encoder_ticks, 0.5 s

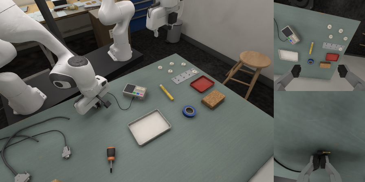R joints 25 15 13 147 -9 19 32, 401 -74 814, 0 0 -100, 25 -97 0, 5. L joints 4 -23 0 138 0 65 4, 481 327 1100, 0 0 -100, 0 100 0, 80. Camera 887 -185 1399, -52 42 -75, 67 74 -5
2337,2215,2194,3722,1942,2263,2415,5,2096,1785,2051,3622,2049,2785,2098,80

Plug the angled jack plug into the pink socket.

2321,2108,2232,3726,1991,2336,2368,0,2150,1868,2011,3546,2162,2869,1930,40
